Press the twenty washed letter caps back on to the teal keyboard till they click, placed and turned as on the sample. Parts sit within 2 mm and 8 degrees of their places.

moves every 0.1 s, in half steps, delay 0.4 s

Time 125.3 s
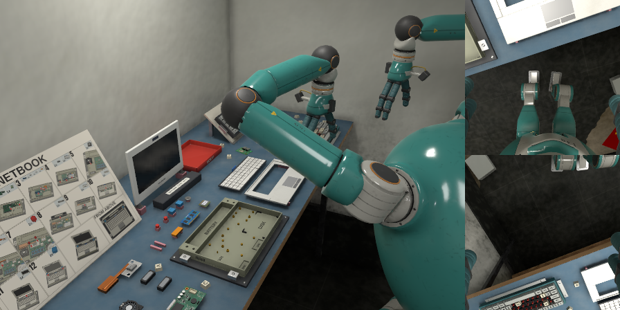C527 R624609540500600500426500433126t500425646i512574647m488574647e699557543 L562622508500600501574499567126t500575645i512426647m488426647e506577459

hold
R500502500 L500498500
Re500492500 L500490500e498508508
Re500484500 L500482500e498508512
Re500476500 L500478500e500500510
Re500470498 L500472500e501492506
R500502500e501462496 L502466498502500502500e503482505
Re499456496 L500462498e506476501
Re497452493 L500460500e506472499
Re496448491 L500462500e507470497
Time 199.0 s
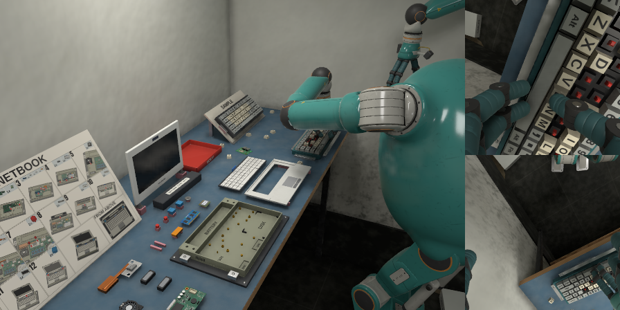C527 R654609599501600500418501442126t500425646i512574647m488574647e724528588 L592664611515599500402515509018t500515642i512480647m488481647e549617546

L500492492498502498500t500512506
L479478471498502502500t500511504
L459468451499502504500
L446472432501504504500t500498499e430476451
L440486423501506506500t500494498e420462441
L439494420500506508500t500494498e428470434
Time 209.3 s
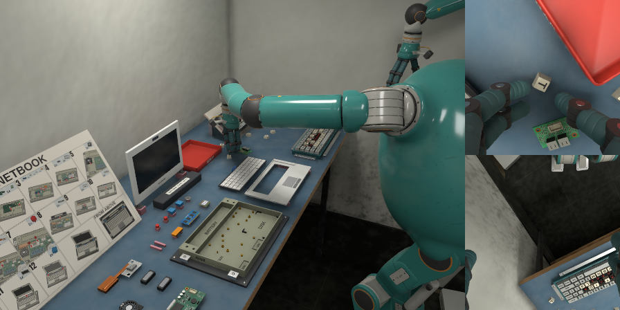C527 R654609600501600500418500442126t500425646i512574647m488574647e724529588 L499666587500600500459500591023t500521645i512480647m488481647e518601514

L498530498t500495500i500506500m500506500
L500516500t500495500i500506500m500506500
L500508500t500495500i500506500m500506500
Lt500495500i500506500m500506500
Lt500501500i500501499m500506499
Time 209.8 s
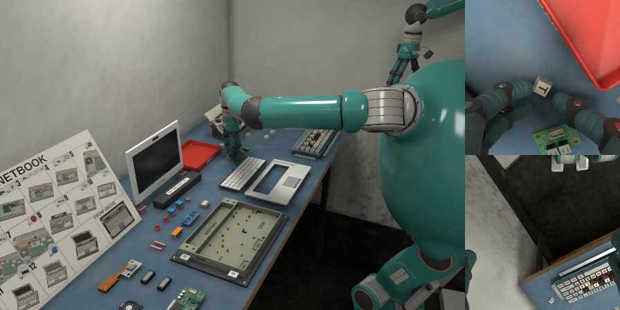C527 R654609600501600500418500442126t500425646i512574647m488574647e724529588 L499670587500600500459500591016t500517645i512485647m488484647e519603515

Lt500501500i500501499m500506500
Lt500496498i500505498m500502499
Lt500496499m500500499
L500502500i500505499
L502486500500498500500
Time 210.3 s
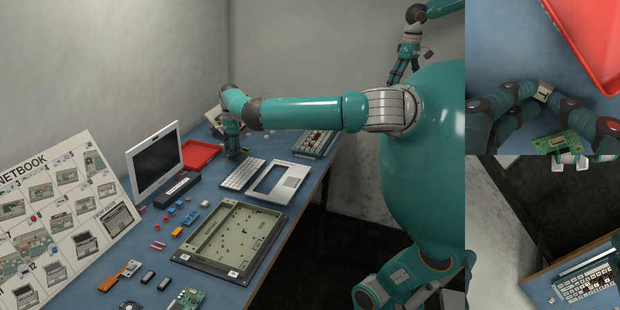C527 R654609599500600500418500442126t500425646i512574647m488574647e724528589 L499671587500600500459500591007t500514646i512487647m488492647e519604515

L505468503500494500500
L528450512500484500500
L557444520500474500500
L584458529500466500500
L601476535500460500500
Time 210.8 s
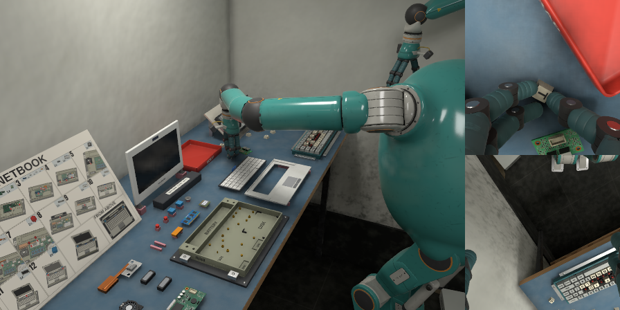C527 R654609600501600500418501442126t500425646i512574647m488574647e724529589 L499670587500600500459500591005t500512645i512487647m488493646e518603515

L609486538500456500500
L609492538500456500500
L610496539500458498500
L610498539500458498500
L610498539500456500500
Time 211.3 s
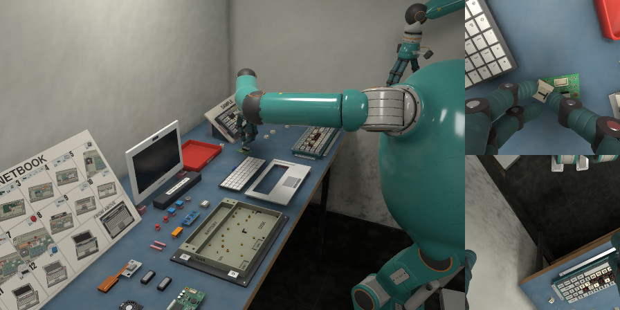C527 R654609599501600500418500442126t500425646i512574647m488574647e724529588 L516658593499600500437499577005t500512645i512487647m488493646e519599517

L610500539500456500500
L610502539500456500500
L607504538500458500500
L597506536500462500500
L584510529500466500500
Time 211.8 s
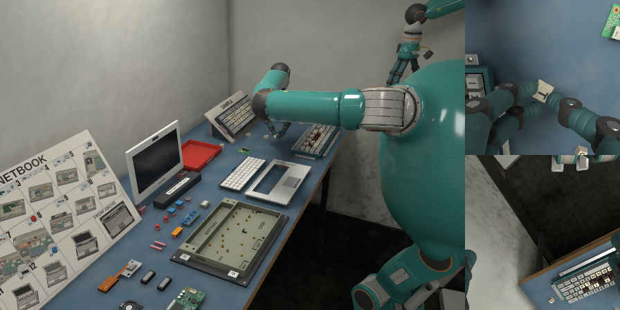C527 R654609600501600500418501442126t500425646i512574647m488574647e724528588 L550657604500600500409500542005t500512645i512487647m488493646e530602534

L555518519502472500500
L529520510502480500500
L512514502
hold
hold
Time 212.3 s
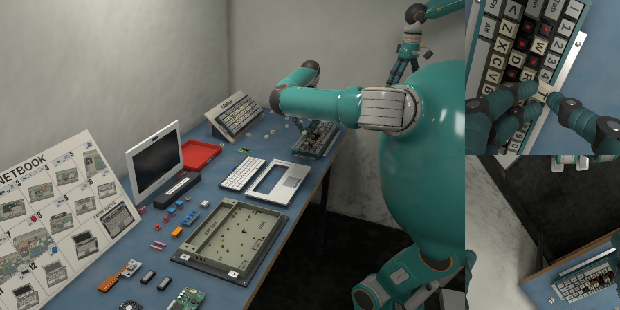C527 R654609600501600500418501442126t500425646i512574647m488574647e724528588 L575658613500600499401500510005t500512645i512487647m488493646e542604545

L500510502500506500500t500498499i500504499
L502518502500512500500t500499500i500501500
L502514500500510500500t500501500i500499500m500499500
Lt500502500i500498500m500497500
Lt500504500i500497500m500496500
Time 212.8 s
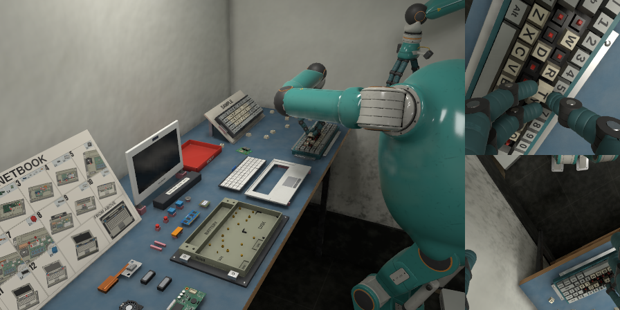C527 R654609600501600500418501442126t500425646i512574647m488574647e724528588 L579661614500600500400500502005t500512645i512487647m488493646e544606547

L500498498501500496500t500505500i500496499m500495500
L503494495498500481500t500508500i500494499m500491501
L508490491496500469500t500505500i500496499m500491501
L507494493499500475500
hold
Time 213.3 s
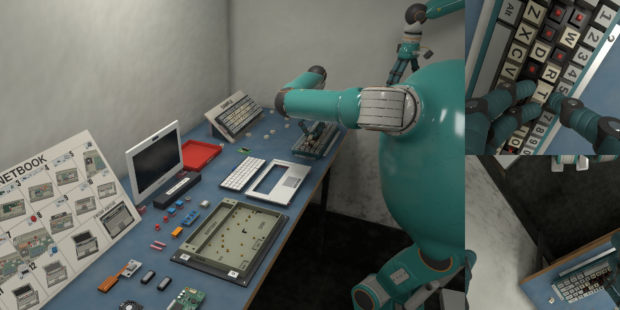C527 R654609600501600500418500442126t500425646i512574647m488574647e724529588 L579663614500600500400500507011t500515646i512485648m488490646e544607547

hold
L500498500
L502500500
L510500500
L520502500
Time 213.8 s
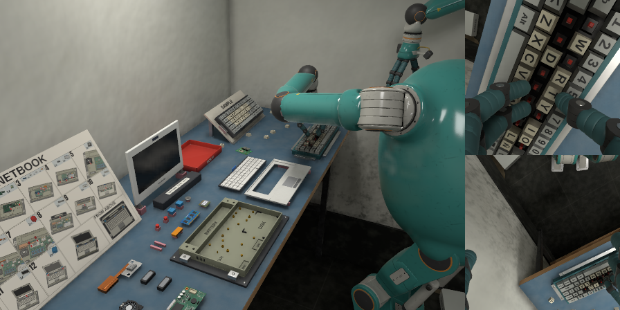C527 R654609600501600500418500442126t500425646i512574647m488574647e724529588 L581662613517599499402517507023t500521646i512480647m488481647e542609544

L516506499
L504510501
L498522500
L498534500
L500534500
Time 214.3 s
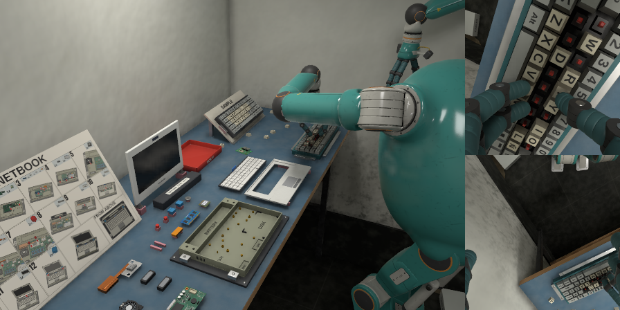C527 R654609600501600500418500442126t500425646i512574647m488574647e724529588 L583662613516599499402516507024t500521646i512480647m488481647e543609545

hold
Lt500507504
Lt500508505
L509526498t500510506
L509512498t500511506
